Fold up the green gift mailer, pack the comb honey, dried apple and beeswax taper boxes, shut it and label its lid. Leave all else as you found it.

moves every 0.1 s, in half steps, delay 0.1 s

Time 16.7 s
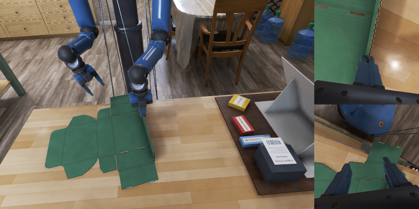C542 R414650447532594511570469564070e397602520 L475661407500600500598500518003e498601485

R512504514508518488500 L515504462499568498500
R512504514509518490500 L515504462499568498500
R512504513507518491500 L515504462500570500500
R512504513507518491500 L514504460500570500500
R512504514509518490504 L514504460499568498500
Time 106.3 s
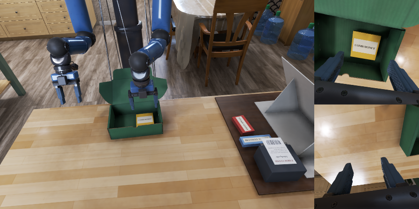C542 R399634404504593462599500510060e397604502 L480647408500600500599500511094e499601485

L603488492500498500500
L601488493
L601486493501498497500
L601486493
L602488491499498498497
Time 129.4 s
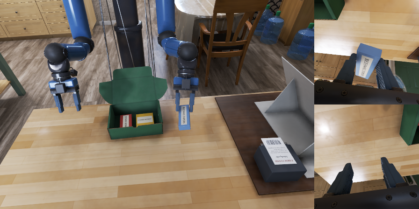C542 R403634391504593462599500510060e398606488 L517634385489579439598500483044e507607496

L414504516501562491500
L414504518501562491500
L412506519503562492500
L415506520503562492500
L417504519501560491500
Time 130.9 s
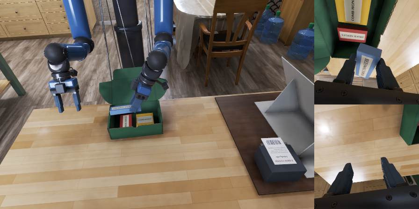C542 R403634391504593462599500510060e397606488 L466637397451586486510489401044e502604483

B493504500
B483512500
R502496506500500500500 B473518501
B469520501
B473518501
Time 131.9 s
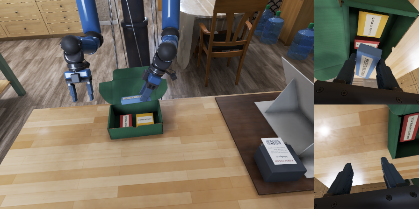C542 R412634405504593463599500511060e406606503 L475638412451586486511490401044e511604498

hold
hold
hold
hold
hold
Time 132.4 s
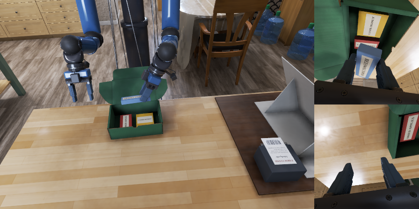C542 R412633406504593462599500511060e406606503 L476637413451586485511489401044e511604498

hold
L500514494513500501500
L503528492525502503500
L505532487530502505500
L505538485530500505500
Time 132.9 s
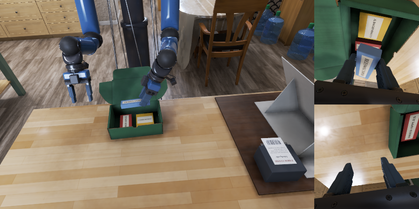C542 R412634405504593463599500511060e406606502 L475642410450587497510502400044e511603492

L501554487525500503500
L501570491520502501500
L500574496511502500500
L500568500
L502554504500498500500
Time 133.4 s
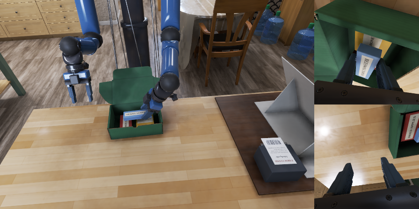C542 R412634405504593463599500511060e406606503 L476659407449585514508521403044e511597478

L503536501500498500515
L502518499
hold
hold
L499500503
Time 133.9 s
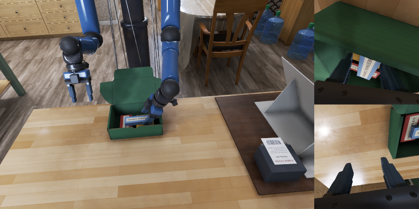C542 R412634406504593463599500511060e406606503 L476665407448585513509521403058e511596477

L499472503
L499438503
L501420502
R500498506502500495500 L503422503499496498500
R502502521511506474500 L521448509492476486500
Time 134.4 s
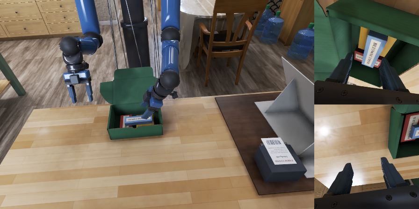C542 R412634405504593463599500511060e406606502 L476654407449585513509521403059e511597479

R502506536520512449500 L540474514484456472500
R502506542526514437500 L549484519482444466500
R503502544526514437500 L551482520483442468500
R503500544526514437500 L554482526487440473500
R504502542525514436500 L555484529492438481500
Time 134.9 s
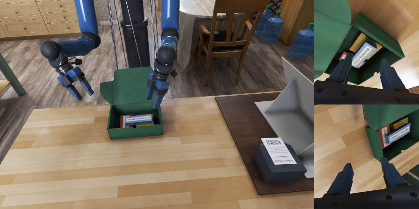C542 R412635416547586478587451495060e403606503 L488645412474595482555499416059e511604498

R504504542525514436500 L552488533503436497500
R505510543526512437500 L549492536512438514500
R513530547521510450500 L540496535519446531500
R516548545514508466500 L531498535522452543500
R511534528508504482500 L524498533522458549500
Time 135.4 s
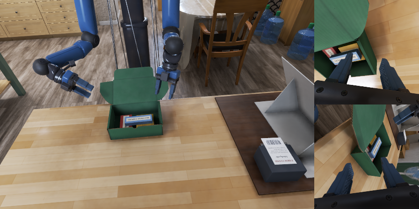C542 R414640428584553486548417471060e401607507 L501642421476595478590513459059e513607511

R505512511 L522498532523462551500
L520498528524462553500
L521496526522462554500
L521496526521462552500
L522496528523462551500
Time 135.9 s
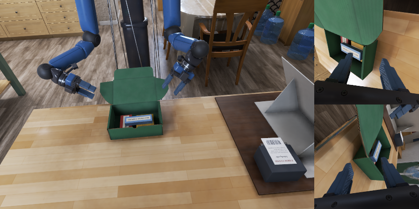C542 R415643430586549486543415469060e402607509 L506641428442580482581558497059e516607514

R500498500 L520498528524464553500
L518506529521464552500
L507528532517470541500
L494548533511480528500
L491536521506490515500
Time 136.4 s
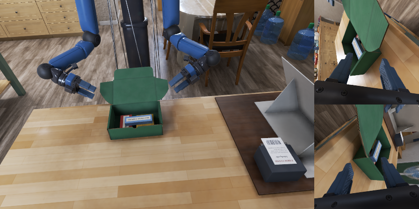C542 R415643430586549486543415469060e402607509 L511645437418549471538585536059e515607519

hold
hold
hold
hold
L501500502
R501500502 L503500503
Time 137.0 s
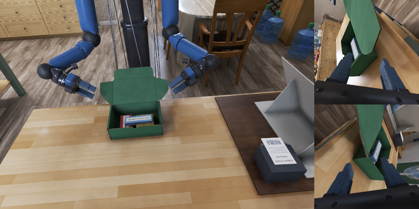C542 R415643430586549486543415469060e402607509 L510648439417546469534586538059e513607521

hold
hold
R502500499
hold
R503500501 L497500499
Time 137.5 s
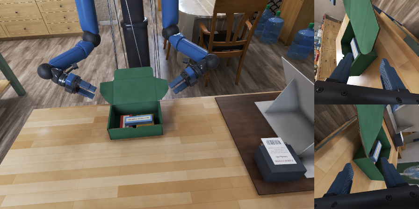C542 R416643430586549486543415469060e402607509 L511648439417546469534586538059e513607521

R517504504 L483500496
R535510507500502500500 L469502493502502499500
R542514509501504502500 L465502495
R542514509 L464502497
R543514510 L461502501
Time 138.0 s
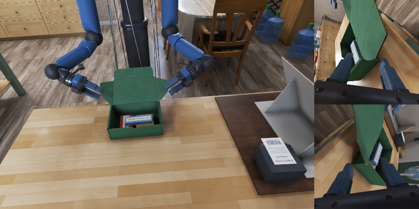C542 R422645431586549485543415468060e404607513 L505649438417547471535586538059e513607522

R539514510499500498460 L464502502500500500460
R522510506499500498460 L479500502500500500460
R505504502500500500460 L494500500500500500460
R500500500
R500498500500500500460
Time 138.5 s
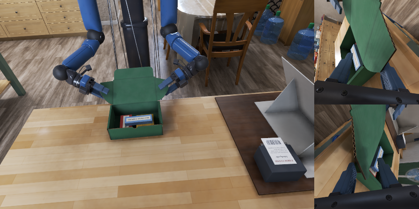C542 R430648433586549485543415468039e406607517 L498649438417547471535585538055e511607526

R500498500500500500468 L500498500500500500460
L500498500500500500466
hold
L498500501
hold
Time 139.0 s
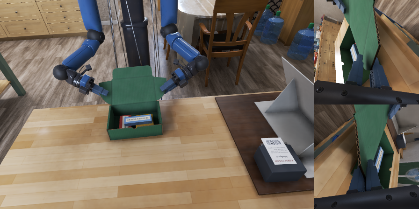C542 R430648433586549485543416468007e406607517 L498649438417547471535585538013e511607525

hold
hold
R502498499499500503500 L501500502500502496500
R503494497496492523500 L497492499501508476500
R507488495494486544500 L494484496503516454500
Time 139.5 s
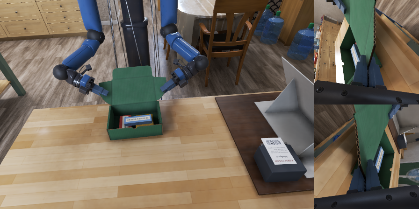C542 R430648433584552486546417469007e406607517 L498649438418549471538585538007e511607526

R510486494492484553500 L491484495503518445500
R511488495492482553500 L490486496503520445500
R512490497492482553500 L488488496503520445500
R514490497492484553500 L488492496501520445500
R516492496492484553500 L486494497501520445500
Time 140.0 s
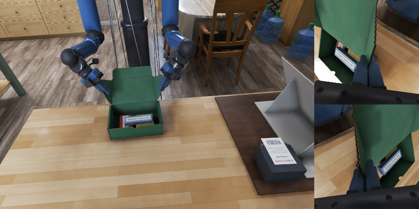C542 R432645432550586494585449487007e406607515 L496645437450585485581552528006e513607524

R516494498492482553500 L484496498501522445500
R517496499493482552500 L484498498501522445500
R517496499493482552500 L484500498501522445500
R517498499493482552500 L485502500501522445500
R518500501494482548540 L485504500500522448540
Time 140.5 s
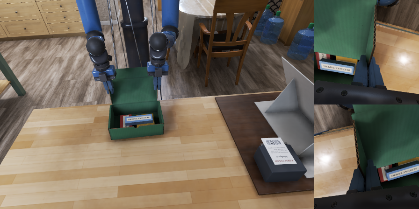C542 R436644432508599492600492506007e408607510 L492643436492599491599509511006e512607516

R513500499497490529540 L492504501502514467540
R506500500500498511540 L496504502502504488540
R503498501501502502534 L500502500500500500539
L500500500
hold
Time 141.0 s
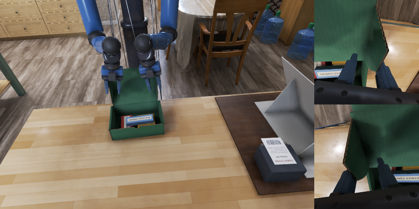C542 R438644432485598489598516514047e411607507 L490644436516598491599484501046e510607512

R498498501498500496505 L500498500499500503505
R497488497492500481500 L503488497490500519500
R497474493487500462500 L503474492479500534500
R494468492484500455500 L508466493476500542500
R489466494486500454485 L511466495477502544486
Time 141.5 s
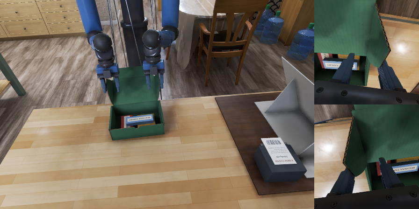C542 R438640430505598482599498514052e408607511 L491640434499598481600502502052e512607517

R478468498494498453500 L523468504484502545500
R465472504500494452460 L534472510493504546460
R449480512510492455460 L549478519502508547463
R440490522517488458460 L556488531509512544468
R445508535509480464500 L547510546504520535500
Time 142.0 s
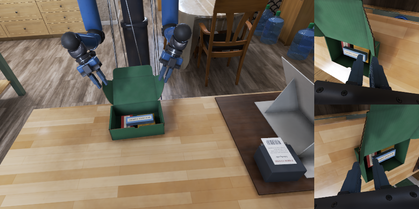C542 R428633432547587483588456517020e406607518 L500632438456586476589545497011e513607527

R458530550498474473500 L532530556494526526500
R472546559488472481500 L517544562484528519500
R483548559484472487500 L509548559481528512500
R492530538491482493500 L504532537487518505500
R498510512497494497500
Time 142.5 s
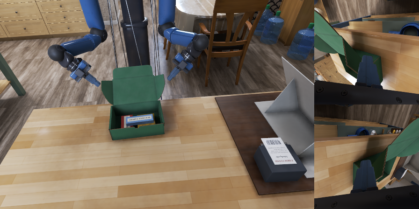C542 R419641444567574491571441538000e409607523 L507641451435574481575560474000e508607532

L499502498
hold
hold
hold
hold
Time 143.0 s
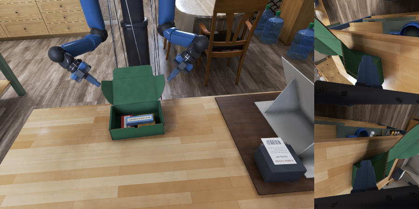C542 R419642446568573492569440541000e409607524 L507642452434573482574560471000e507606533

R498498501 L501498502
L501500502
hold
hold
hold
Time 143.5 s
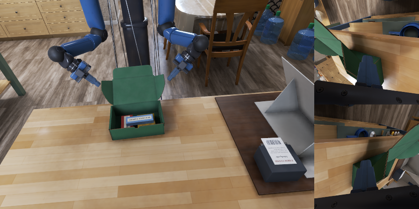C542 R419642446568573492569440541000e409607524 L507642453434573482574560471000e507606533

R525498498500496500500 L476498504500496500500
R550498495500492500500 L452496504500492500500
R550496497 L451496501
R543496500 L459496495500498500500
R540496503500500500500 L463496494
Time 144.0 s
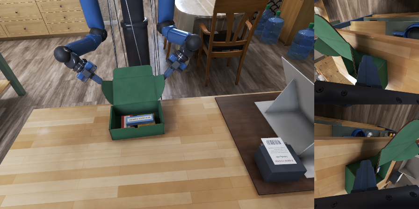C542 R427642445568573495568440543000e408607525 L499642453435573480576560473000e506605538

R539492499 L466492490
R526474474 L482472471
R514454449 L498454447
R511452431 L506454430
R511462422 L509464421
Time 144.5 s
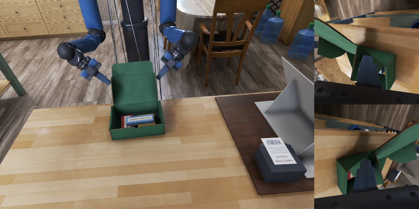C542 R434636440568574494568441543000e406607521 L493636447435573479576560474000e510606534

R512478417 L510478418
R511492416 L510492418
R510510418 L508510419
R509524423 L509526421
R510538425 L510538425
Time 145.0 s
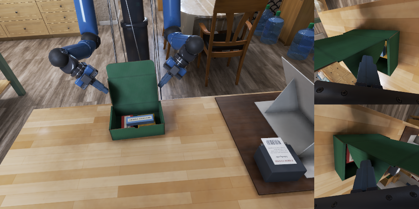C542 R437632416568573495568440543000e404606498 L496632422435573480575560473000e516607512

R510550429 L508548430
R508560441 L507558439
R502562452501502502500 L510558451498500501510
R484544466506506504500 L524524464489500515508
R469524478514510507500 L537482474478502535514
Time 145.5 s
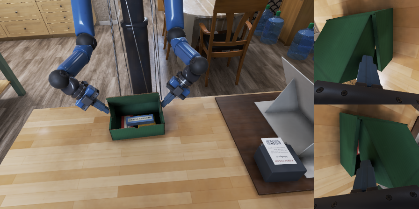C542 R438646399568573496568440542000e404601482 L498645405433571480574562472000e519604496

R482516483520514511500 L527456472468502550500
R505514485524516512500 L509444464463502558512
R515516483525518514500 L502442462462504561500
R515518483525516514500 L502442462464504560511
R511518489518510508500 L502450469469502551500
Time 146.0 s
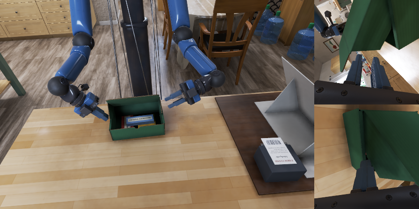C542 R437650394561580502578440521000e404597473 L503634397409527468540577451022e527600488

R504516494510506504500 L504460477475502540500
R501514497505504502500 L501466482479502534500
R500516500503504503500 L501472487484502528500
R500522500501502502500 L500484496
R500520500 L500496500499500503500
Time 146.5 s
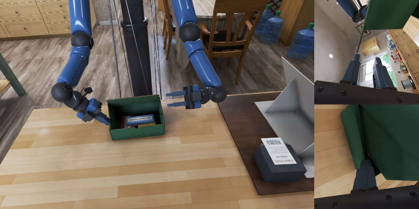C542 R438655392557582507581443509000e405593467 L503623390407483469509574433030e533590471

R501516502 L498502501500500500500
R501516502 L499502498
hold
hold
hold
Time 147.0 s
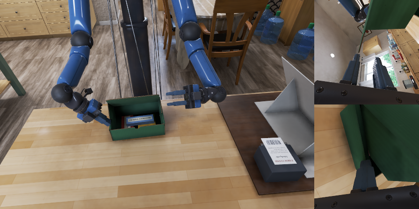C542 R438656392558581506581442510000e405593466 L503622391407481469508573432030e533589471

hold
L500504494
hold
L500502494
hold
hold
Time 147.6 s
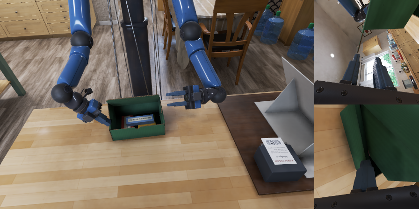C542 R438656392558581506581442510000e405593466 L503622390407481469508573432030e534588470

hold
L480488510488500498500
L459476521480502498500
L449482517484502498500
L452490504491500499470
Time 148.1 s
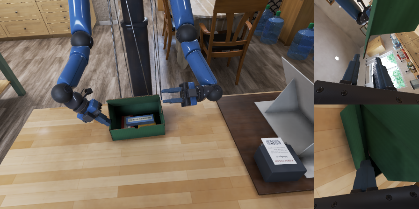C542 R438656392558581506581442510000e405593466 L498619393406480472508566426030e530593475

L470498499
hold
hold
hold
hold
